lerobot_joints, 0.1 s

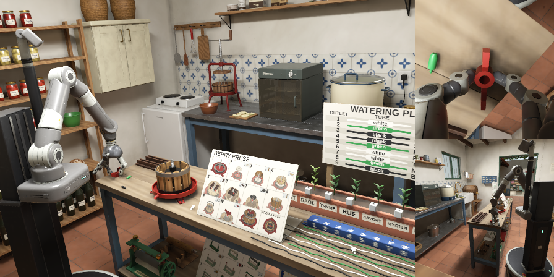R joints -93 30 -13 120 4 36 -118, 127 455 26, 0 0 -100, -100 1 0, 27, tips 0 -27 176, 30 124 158, 0 24 178, -30 124 158. Torso joints 718. Base. Camera 1148 -1281 799, -24 92 -30, 97 23 -8
{"j1.pos": -92.7, "j2.pos": 30.2, "j3.pos": -12.7, "j4.pos": 119.9, "j5.pos": 3.6, "j6.pos": 35.9, "j7.pos": -118.1, "grip.pos": 18, "thumb_x.pos": 0.0, "thumb_y.pos": -26.6, "thumb_z.pos": 175.9, "index_x.pos": 30.3, "index_y.pos": 123.7, "index_z.pos": 157.8, "middle_x.pos": 0.0, "middle_y.pos": 23.6, "middle_z.pos": 177.7, "ring_x.pos": -30.3, "ring_y.pos": 123.6, "ring_z.pos": 157.8, "t1.pos": 718.2, "forward.pos": 0.0, "left.pos": 0.0, "turn_left.pos": 0.0}

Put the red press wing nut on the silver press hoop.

{"j1.pos": -92.7, "j2.pos": 30.2, "j3.pos": -12.7, "j4.pos": 119.9, "j5.pos": 3.5, "j6.pos": 35.9, "j7.pos": -118.1, "grip.pos": 7, "thumb_x.pos": 0.0, "thumb_y.pos": -0.6, "thumb_z.pos": 164.9, "index_x.pos": 30.3, "index_y.pos": 116.7, "index_z.pos": 163.8, "middle_x.pos": 0.0, "middle_y.pos": -15.4, "middle_z.pos": 158.7, "ring_x.pos": -30.3, "ring_y.pos": 117.3, "ring_z.pos": 163.1, "t1.pos": 718.2, "forward.pos": 0.0, "left.pos": 0.0, "turn_left.pos": 0.0}
